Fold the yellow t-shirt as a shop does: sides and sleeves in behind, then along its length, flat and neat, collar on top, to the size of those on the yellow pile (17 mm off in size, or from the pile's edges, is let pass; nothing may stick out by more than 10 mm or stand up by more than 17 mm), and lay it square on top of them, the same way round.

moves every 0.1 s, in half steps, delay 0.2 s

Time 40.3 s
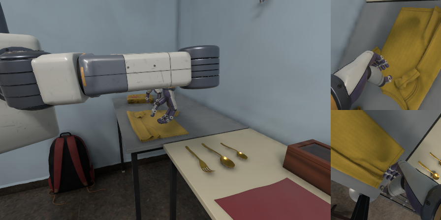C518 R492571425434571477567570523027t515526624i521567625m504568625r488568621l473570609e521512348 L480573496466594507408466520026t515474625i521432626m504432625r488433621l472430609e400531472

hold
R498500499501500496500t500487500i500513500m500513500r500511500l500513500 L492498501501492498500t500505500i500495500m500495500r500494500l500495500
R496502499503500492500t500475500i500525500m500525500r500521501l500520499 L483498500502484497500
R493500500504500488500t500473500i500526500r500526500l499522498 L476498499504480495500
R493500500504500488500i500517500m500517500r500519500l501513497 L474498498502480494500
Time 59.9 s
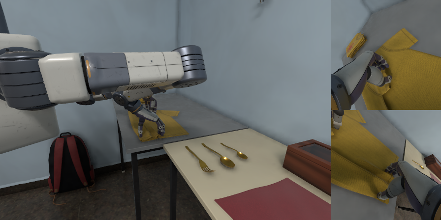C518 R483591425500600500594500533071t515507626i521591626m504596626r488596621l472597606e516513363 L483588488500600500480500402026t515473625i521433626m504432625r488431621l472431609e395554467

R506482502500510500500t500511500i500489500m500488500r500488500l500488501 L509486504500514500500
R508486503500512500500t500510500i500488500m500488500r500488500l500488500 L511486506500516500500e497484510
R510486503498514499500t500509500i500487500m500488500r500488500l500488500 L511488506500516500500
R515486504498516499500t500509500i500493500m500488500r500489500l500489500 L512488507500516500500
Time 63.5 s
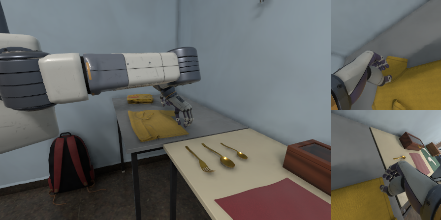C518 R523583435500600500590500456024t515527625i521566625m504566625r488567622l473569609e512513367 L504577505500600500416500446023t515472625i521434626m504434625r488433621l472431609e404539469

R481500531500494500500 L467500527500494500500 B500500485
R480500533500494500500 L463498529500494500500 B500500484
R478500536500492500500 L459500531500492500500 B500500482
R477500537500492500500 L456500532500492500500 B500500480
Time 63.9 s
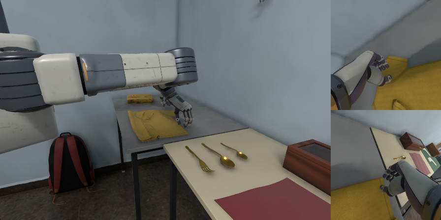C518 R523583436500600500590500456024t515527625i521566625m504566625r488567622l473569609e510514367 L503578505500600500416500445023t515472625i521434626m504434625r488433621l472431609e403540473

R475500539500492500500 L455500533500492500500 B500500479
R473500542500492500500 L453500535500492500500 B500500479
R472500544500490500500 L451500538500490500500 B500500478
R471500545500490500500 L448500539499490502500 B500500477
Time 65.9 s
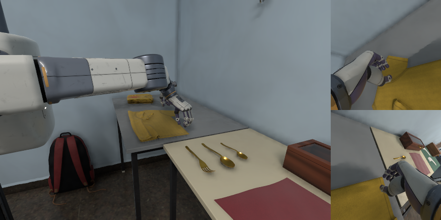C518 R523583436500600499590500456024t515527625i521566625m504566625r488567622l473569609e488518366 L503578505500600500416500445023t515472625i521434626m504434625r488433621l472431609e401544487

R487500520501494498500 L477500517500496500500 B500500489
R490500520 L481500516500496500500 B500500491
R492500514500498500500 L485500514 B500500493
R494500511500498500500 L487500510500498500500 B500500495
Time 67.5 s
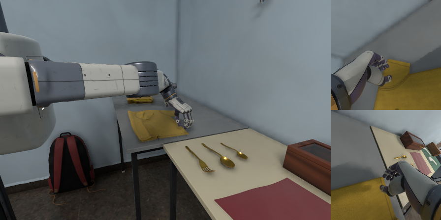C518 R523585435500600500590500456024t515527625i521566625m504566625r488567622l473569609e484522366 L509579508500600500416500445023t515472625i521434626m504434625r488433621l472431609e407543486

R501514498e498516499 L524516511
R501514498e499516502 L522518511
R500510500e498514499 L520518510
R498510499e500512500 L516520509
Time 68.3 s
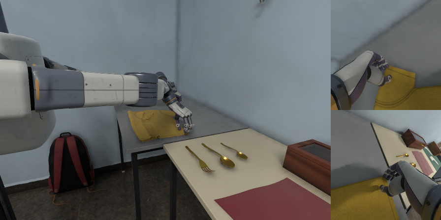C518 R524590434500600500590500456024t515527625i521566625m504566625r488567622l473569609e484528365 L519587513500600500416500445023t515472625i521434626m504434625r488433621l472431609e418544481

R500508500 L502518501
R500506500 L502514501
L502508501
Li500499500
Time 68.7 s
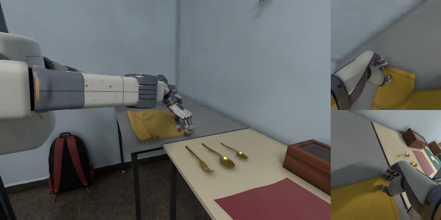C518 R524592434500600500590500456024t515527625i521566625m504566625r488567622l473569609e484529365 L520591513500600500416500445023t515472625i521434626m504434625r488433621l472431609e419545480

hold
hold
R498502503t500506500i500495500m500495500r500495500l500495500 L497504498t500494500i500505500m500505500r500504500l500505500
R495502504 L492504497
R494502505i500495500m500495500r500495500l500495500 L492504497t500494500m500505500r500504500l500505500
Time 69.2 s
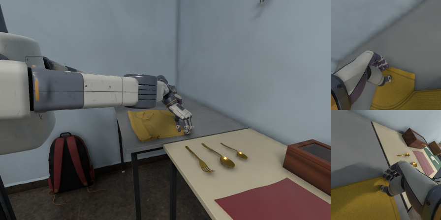C518 R524592434500600500590500456024t515527625i521566625m504566625r488567622l473569609e484529365 L520591513500600500416500445023t515473625i521435625m504434625r488433621l472431609e419545480

R494502505t500505500i500495500m500495500r500495500l500495500 L492504497t500494500i500505500m500505500r500504500l500505500
R495504504t500505500i500495500m500495500r500495500l500495500 L492504497t500495500i500505500m500505500r500504500
R496502502t500504500i500495500m500495500r500495500l500495500 L494504498t500495500i500505500m500505500r500504500l500505500
R496502502t500505500i500495500m500495500r500495500l500495500 Lt500494500i500505500m500505500r500505500l500505500
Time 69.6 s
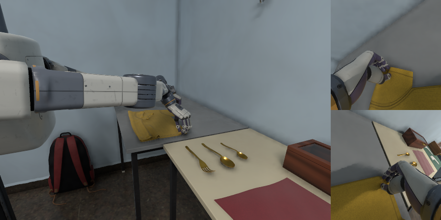C518 R522592435500600500590500456009t515535625i521559626m504558625r488559622l472561609e483529366 L518591512500600500416500446007t515464625i521442626m504442625r488439621l472439609e417546481

Rt500505500i500495500m500495500r500495500l500495500 L498504499t500494500i500505500m500505500r500505500l500505500
Rt500505500i500494500m500495500r500495500l500495500 Lt500493500i500505500m500505500r500505500l500505500
Rt500506500i500494499m500495500r500495500l500495500 Lt500494499i500506499m500506500r500505500l501505500
Rt500506499i500494498m500495500r500495500l500495500 Lt500494499i500506499m500506500r500505500l501505500
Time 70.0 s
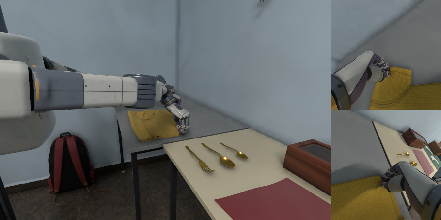C518 R521592436500600500590500456000t515539625i521554626m504553625r488554622l472555609e483529366 L518591512500600500416500445000t515459625i521447626m504447626r488444622l472444609e416546481

Rt499506499i500495498m500496500r500495500l500496500 Lt500492497m500502499r500507500l501505500
R502504501t500508497m500499499 Lt502480493i499511496m501504497l500503500
Rt502519492i498489496m500497497 Lt504469486i498516493m501506495
Rt503529486i497483493m501495496 Lt504467485i497517492m501507496
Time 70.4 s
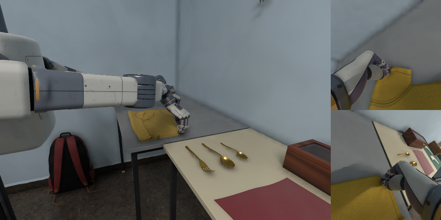C518 R521592436500600500590500456000t515542625i522551626m504548625r487547622l472550609e483529366 L518591512500600500416500445000t514457625i522450626m504451625r488452622l473451609e416546481

Rt504530485i497481492m501494497
hold
Rm500494497 Lt504471486i496518492m500508496
L500502500
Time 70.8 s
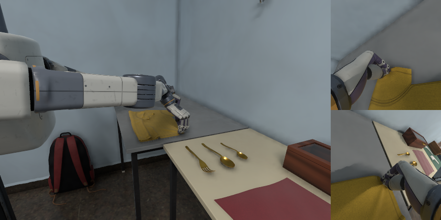C518 R521592436500600500590500456000t515547623i523550626m505547624r487547622l472549609e483529366 L518591512500600500416500445000t514452624i524450626m505451625r488453622l472451609e416546481

R500498500500496497500m500494497 L500492500500500497500i495518492m500509496
R500496500500492497500 L497482500498500496500t505472486
R498492499501492496500 L494472501498500493500i495518492m502509496
R497490498501490496500e515502484 L496468499496500492500
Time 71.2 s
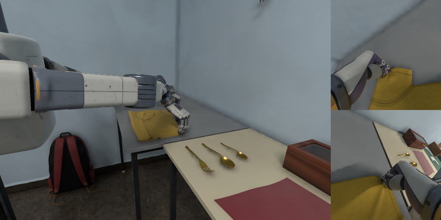C518 R521592436501600500591499459000t514548623i523550626m504547624r487547622l472549609e484529365 L518590512502600499416501445000t513449623i523451625m502452625r488453622l472451609e415546482

R496490499502488494500t504526487e516508482 L494466498496502492500
R497492500500488493500e513506480 L491464498496502492500
R497490500500488493500 L487462498496502489500
R496488499500488493500 L484462495496502489500t501507501i498498500m500497500r500496500l500496500
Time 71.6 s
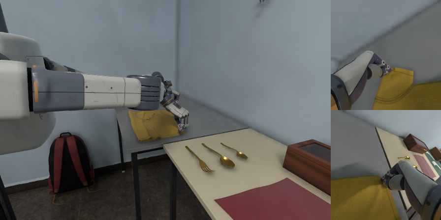C518 R521590436506600501594495466000t514548623i523550626m504547624r487547622l472549609e487530361 L516582512508600497416505446000t514449623i523451625m504452625r488453622l472451609e411545484

R492486497500486493500 L478460496496504489500
R491488498500486493500 L478464493497504490500t501507501
R496494499501492496500t501495501i498500500m500503501r500504500l500502500 L485476496498502493500t501499499i499505499m500501500
Rl500504500 Lt501499499m500501500
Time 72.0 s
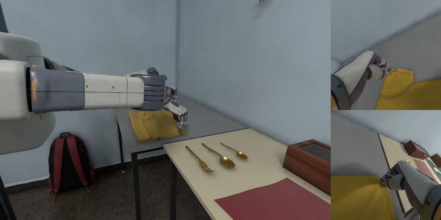C518 R520587435511599502596490476000t514548623i523550626m504547624r487547622l472549609e490528358 L512574510516599494415510448000t514451623i522448626m503451625r488450621l472447609e404544487

Rt500495500i498500500m499504501 Lt500503500i500502500m500499501
Rt499499499i499498499m499503501 Lt500505500m500498501
Rt499501499
Rt500504499i500497499m500500501 Li501500500
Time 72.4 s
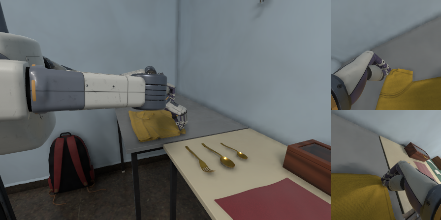C518 R520587435512599503597489477000t515544624i522552626m504549625r487550622l472553609e490528358 L512573510517598493415511448000t514452622i523448626m503451625r488450622l472447609e402544488

Rm500499500 Lt500502500m499497501
Lt499502500
Rt501502499i500498499
hold
hold
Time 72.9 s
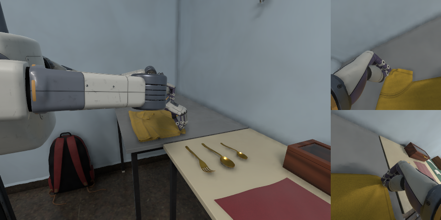C518 R520587435512599503597489477000t514544624i522551626m503550626r487551622l472553609e490528358 L512573510517598493415511448000t514453621i523450626m503451625r488450622l472447609e403544488

Rt501503499i499498499
L501502498t499504500i501496501m499496502r500498500l500499500
L504508498502500504500t499512501i502492502m498491502r499492501l499493501
L507514500502500507500t499521501i502483502m499483502r500487501l499489501
Rm501499499 L510518500502498507500t500521502i501481502r499485500l500485500
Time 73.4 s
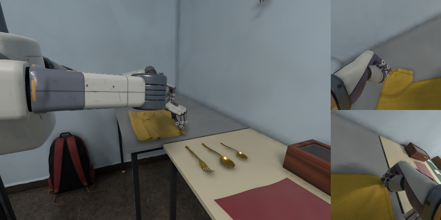C518 R520587435512599503597489477000t514544623i522552626m503550625r487551622l472553609e490528358 L512574510516599494415510448000t513457621i524448626m502447626r488447622l472445609e403544487

L510520500502498507500i500485500m500488500
L510522500504498508500t501506501i498490498m501493499r500494499l501493499
Rt500503499 L510524500506498509500i498494498r501497500l501496500
L510526497504498511500i498498498m501499499
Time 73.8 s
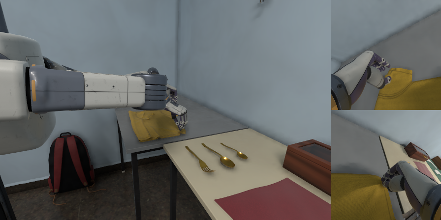C518 R520587435512599503597489477000t514544623i522552626m504550625r487551622l472553609e490528358 L514578510510599496415507447030t513477623i524432628m502431627r487433622l472431609e407545486

L508526499503498510500t501499501m501500500r500499500l500499500
L508526499503498510500
L506526499504498508500
L506526499504498505500t501499500i499501500
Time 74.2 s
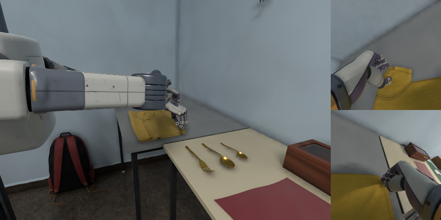C518 R520587435512599503597489477000t514544623i522552626m504550625r487551622l472553609e490528358 L516584510503600499416502446032t514477624i522430626m503430626r487431622l473429609e412545483

Ri500498500 L504526501t501499500m501501499
L502524501
Rt500502499m500499500 L500522500
L500518500
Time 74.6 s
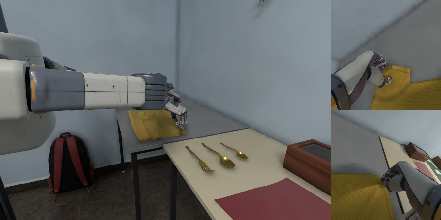C518 R520587435512599503597489477000t514544623i522552626m504550625r487551622l472553609e490528358 L516589510500600500416500445030t514476624i521431626m504431625r487431622l472429609e414547482

L500514500e502498501
hold
Ri500498499
Li500500499
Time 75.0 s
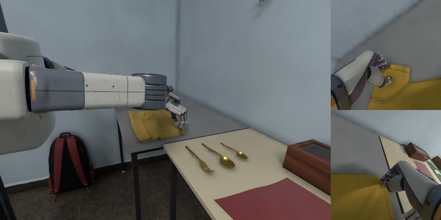C518 R520586435512599503597489477000t514543623i522552626m504550625r487551622l472553609e490528358 L517591510501600500416501445029t515476624i521431626m504431625r487431622l472429609e414547482

hold
Lt500496500i500505500m500504500r500505500l500505500
R500500500t500503499 L497504498i500503500
L495504496t500496500i500504500m500504500r500505500l500505500
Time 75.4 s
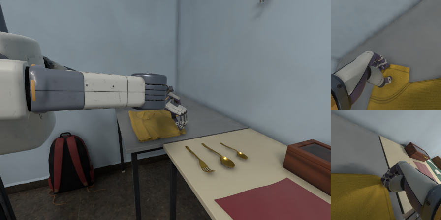C518 R520587435512599503597489477000t514543623i523551626m504550625r487551622l472553609e490528358 L517591510501600500416501445028t515475624i521432625m504432625r487432622l472430609e414547482

L495504496t500496500i500505500m500504500r500505500l500505500
L494504498499500502500t501496500i500504500m500504500r500505500l500505500
L494504498i500504500m500504500r500505500l500505500
L495504496t500496500i500505500m500504500r500505500l500505500
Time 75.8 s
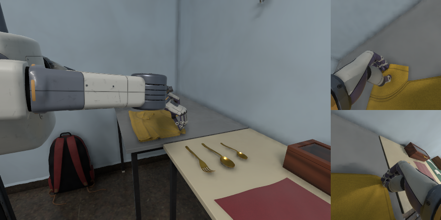C518 R520587435512599503597489477000t514543623i523551626m504550625r487551622l472553609e490528358 L516591510501600500416501445019t514471624i521437625m504437625r487438622l472436609e413547482

L495504496t500496500m500504500r500505500l500505500
Lt500496500i500504500m500504500r500505500l500505500
L496504499t500496500i500505500m500504500r500505500l500506500
Lt500496500m500504500r500505500l500506500
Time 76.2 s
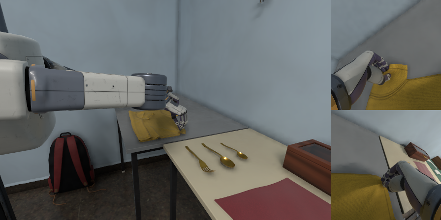C518 R520587435512599503597489477000t514543623i523551626m504550625r487551622l472553609e490528358 L515591509501600500416501445009t515466624i521442625m504442625r487444622l472442609e412547482

Lt500496500i500505500m500504500r500506500l500506500
Lt500495500i500505500m500504500r500506500l501505500
Lt500495500i500505500m500505500
Ri499498499 Lt500493500i500506499m500505500
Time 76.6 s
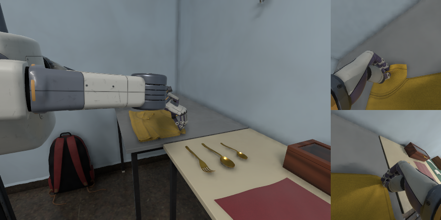C518 R520587435512599503597489477000t514543623i523551626m504550625r487551622l472553609e490528358 L515591509501600500416500445002t515463625i521447626m504446625r487450622l472449610e412547483

Lt500492499m500505500
Lt501491497i500506498m500502499
Lt502479492i498512495m500505497
Lt504469486i497518492m501508495
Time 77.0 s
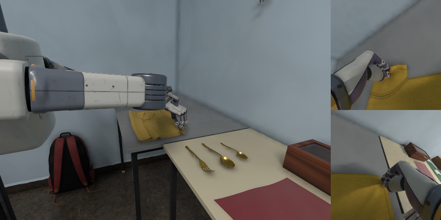C518 R520587435512599503597489477000t514543623i522552626m504550625r487551622l472553609e490528358 L515591509501600500416500445000t514463626i522448626m504449626r487453622l473451609e412547483

L499502502t504465484i497520491m501509495
L499492502500500497500
L497482500498500493500
L496474499496500492500
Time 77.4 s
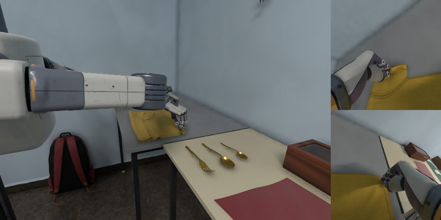C518 R520587435512599503597489477000t514543623i522552626m504550625r487551622l472553609e490528358 L515591509501600500416501445000t515461625i523450626m504449626r487453622l473451609e412547483

L493470500496502492500
L493468500496502492500
L491468498496502492500
L487468498496502489500
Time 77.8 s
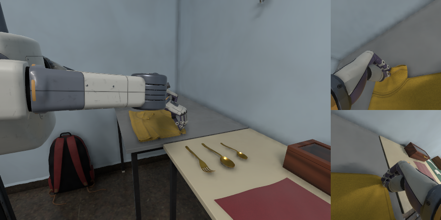C518 R520587435512599503597489477000t514543623i522552626m504550625r487551622l472553609e490528358 L514585509506600498416504446000t514461625i523450626m504449626r487453622l473451609e409547484

L484466495496504489500
L481464496496504489500
L484470495497504490500
L491486498
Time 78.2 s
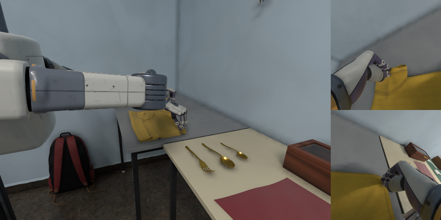C518 R520587435512599503597489477000t514543623i522552626m504550625r487551622l472553609e490528357 L511577508515599494415510448000t514461625i523450626m504449626r487453622l473451609e401545487

L498496499
hold
hold
hold
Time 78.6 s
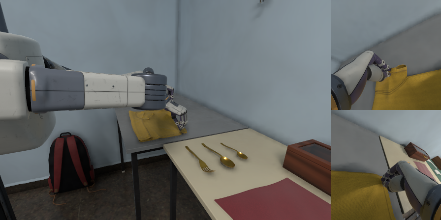C518 R520587435512599503597489477000t514543623i522552626m504550625r487551622l472553609e490528357 L510575507517598493415511449000t514461625i523450626m504449626r487453622l473451609e399545488

hold
R496496499501492496500 L490488497498502496500
R490490497500486493500 L479474494497504490500
R486486495502484491500e515504476 L470466493497506488500
R486488495502482491500e515516474 L466468489497508488500
R486492495500482490500e514508475 L464472488498508489500
